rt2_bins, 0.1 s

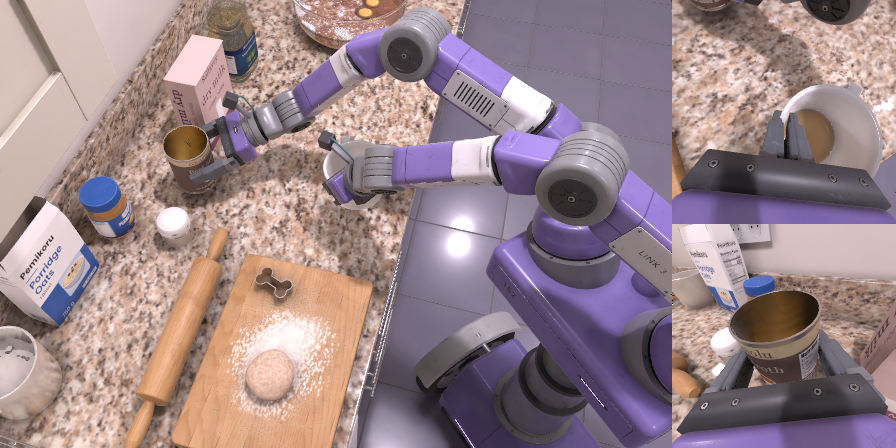R 535 -646 84, 93 -20 -32, -19 -98 7, 83. L 319 -461 72, 10 -60 -79, -97 -22 4, 9. Camera 638 152 967, -26 -49 -83, -87 48 -1

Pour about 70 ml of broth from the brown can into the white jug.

0 134 128 122 132 127 128 56 128 128 128 128 128 128 255
